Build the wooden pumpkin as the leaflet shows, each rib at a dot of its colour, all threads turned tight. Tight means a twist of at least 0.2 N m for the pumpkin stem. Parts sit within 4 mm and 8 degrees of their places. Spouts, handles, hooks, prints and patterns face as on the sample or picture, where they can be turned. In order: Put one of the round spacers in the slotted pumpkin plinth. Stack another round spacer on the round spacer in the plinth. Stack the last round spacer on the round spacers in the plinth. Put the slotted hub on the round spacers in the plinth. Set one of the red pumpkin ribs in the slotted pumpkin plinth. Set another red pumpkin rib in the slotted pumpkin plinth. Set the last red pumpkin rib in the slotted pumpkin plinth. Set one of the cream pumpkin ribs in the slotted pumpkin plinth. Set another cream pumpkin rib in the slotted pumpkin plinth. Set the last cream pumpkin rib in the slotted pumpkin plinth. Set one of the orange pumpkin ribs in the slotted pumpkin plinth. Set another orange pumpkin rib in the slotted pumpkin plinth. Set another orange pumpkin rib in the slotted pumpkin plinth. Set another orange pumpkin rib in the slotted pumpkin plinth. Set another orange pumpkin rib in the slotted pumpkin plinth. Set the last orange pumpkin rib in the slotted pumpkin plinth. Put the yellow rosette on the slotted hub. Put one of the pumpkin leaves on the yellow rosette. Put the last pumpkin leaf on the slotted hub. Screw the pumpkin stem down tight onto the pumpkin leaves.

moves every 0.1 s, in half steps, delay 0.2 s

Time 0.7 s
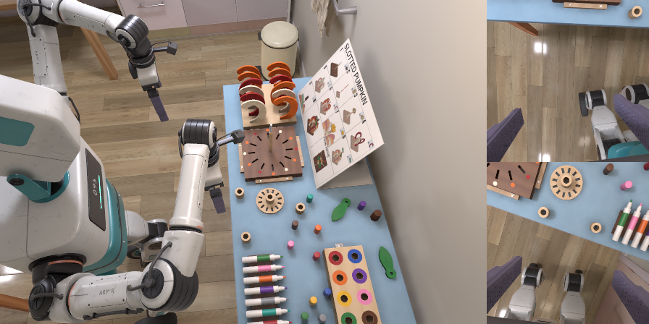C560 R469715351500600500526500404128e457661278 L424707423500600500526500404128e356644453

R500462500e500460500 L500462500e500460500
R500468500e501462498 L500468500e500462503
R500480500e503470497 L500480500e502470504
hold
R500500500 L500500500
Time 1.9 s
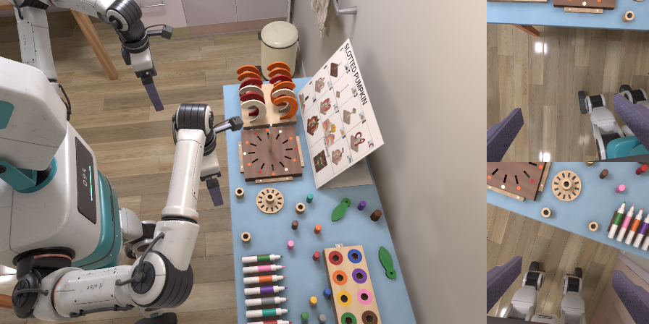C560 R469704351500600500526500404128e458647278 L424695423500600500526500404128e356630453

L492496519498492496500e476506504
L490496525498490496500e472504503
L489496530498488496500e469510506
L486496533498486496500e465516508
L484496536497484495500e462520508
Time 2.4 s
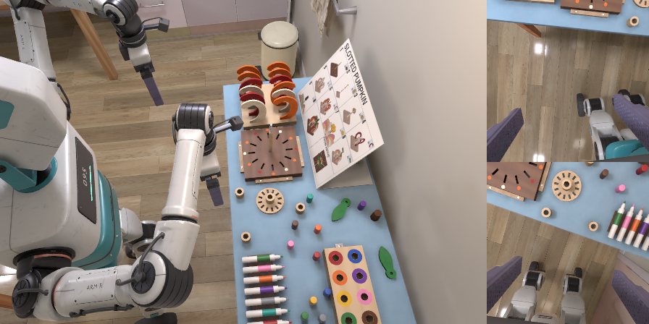C560 R468703351500600500526500404128e458647278 L423695427502600499532498405128e351632454

L481498536494484495500e460522511
L480502538494484495500e459526513
L480506538492484494500e460532511
L478510533491484495500e459538513
L479514529489484494500e463544514
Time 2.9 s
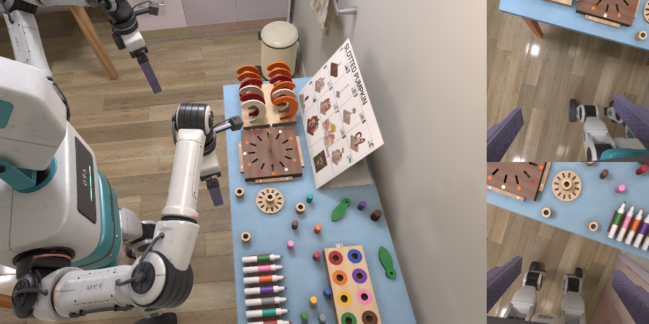C560 R468703351500600500526500404128e458647278 L418694437508600495546492411128e341638457

L481518526489486494500e466548513
L485522521488488495500e473550514
L487526515485490496500
L492528506484492497500
L497530500486496499500e496556517
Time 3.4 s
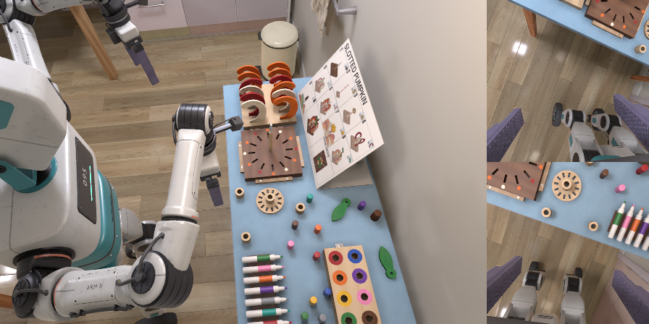C560 R468704351500600500526500404128e457648278 L413699445515598485557479420128e330652462

L502532494487498497500e505564519
L509532486487502497500e513560519
L514532480488504498500e522554518
L519530474489508501500e532550518
L523526469492510501500e540544520
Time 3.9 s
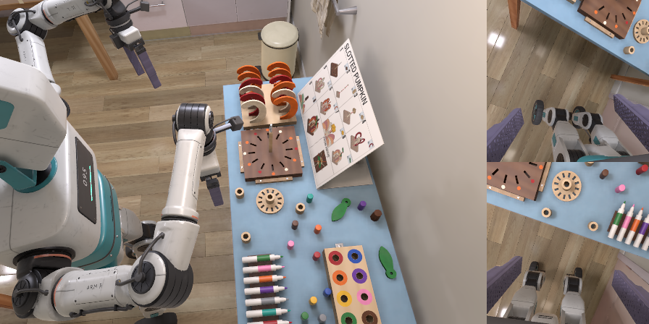C560 R468703352500600500526500404128e458647278 L413707444519594471558466426128e329668467

L525522466496512502500e544540515
L525518463499514502500e548530514
Re500502500 L524516465500516503500e551522511
L525512466503516503500e552512509
Re500498500 L525508466506516502500e556502507
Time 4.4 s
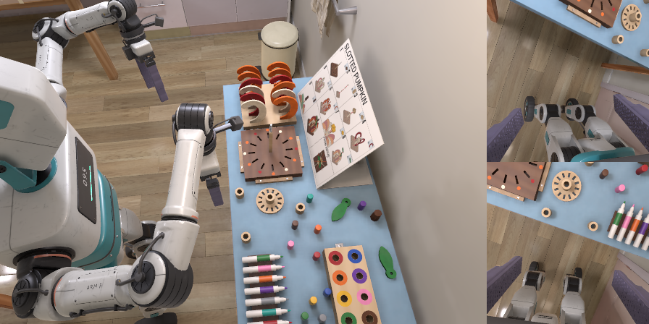C560 R469703351500600500526500404128e457647278 L419714435515592463551461423128e341680471

Re499498502 L523508469510516503500e553494505
L520504475512514502500e551488501
Re500496500 L516502480513514503500e547482500
L514502483515514504500e542478499
L513498487516512503500e539472496
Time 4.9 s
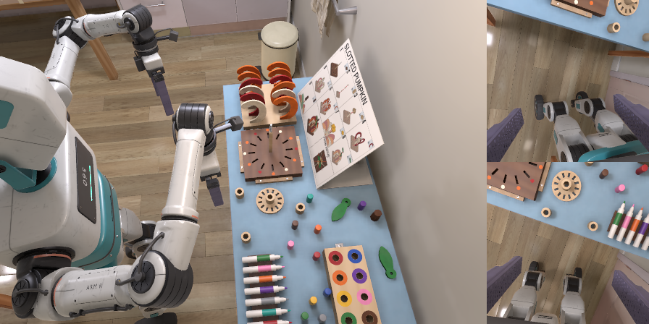C560 R469703351500600500526500404128e458647278 L426716426506595470539470413128e358679472

L512496492517508501500e536470494
L511496496517508501500e531472494
L508496499514508501500e526474493
L506496502514506501500e522472492
L505494504514504501500
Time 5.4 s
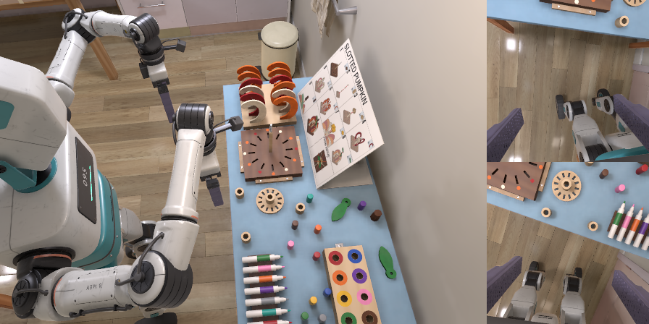C560 R468703351500600500526500404128e457647278 L429716424501599485530485406128e368671471

L505494504513502500500e514474493
L505496504510502500500
L503496505508502499500
L502496504507502501500e507486495
L500498503504500501500
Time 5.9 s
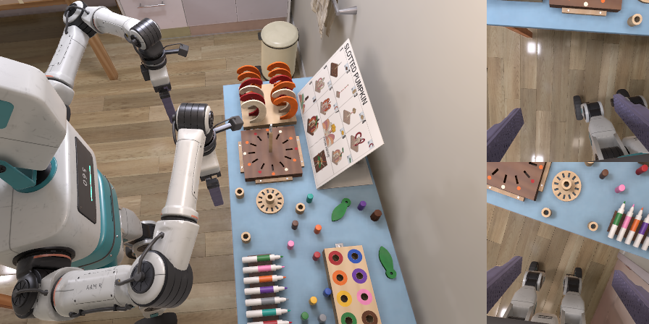C560 R469703351500600500526500404128e457647278 L430715425500600496527496404128e371666469

hold
L500500500
hold
hold
R505518497501500496460
R512538492502500491460
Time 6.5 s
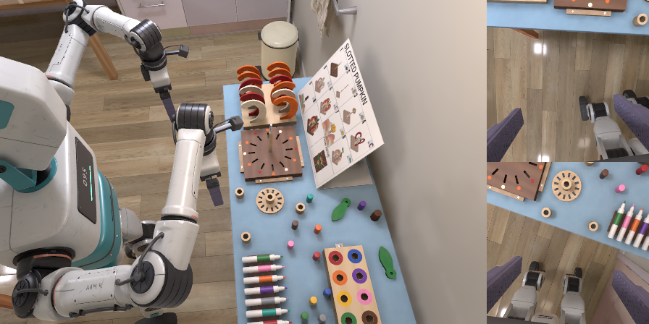C560 R469704351500600500526500404128e457647278 L431714425500600500527500404128e372664469

R517560486505500488460
R522576482505500484500
R525584482505500481460
R526588480505500481460
R525590479505500481460
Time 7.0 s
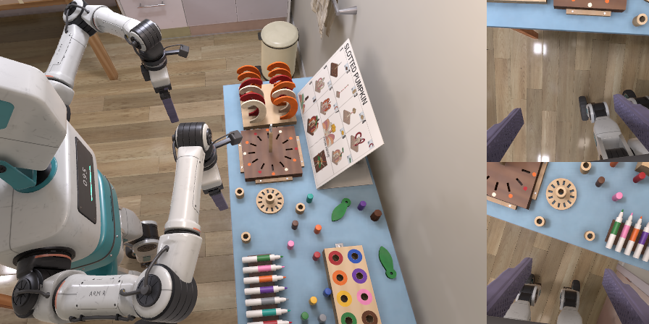C560 R472716349509600503526500404089e459652272 L431714425500600500527500404128e372664469

R525588479505500481474
R526588480505500481500
R526588480505500481500e505532481
R526588480506500479500
R525586479506500479500
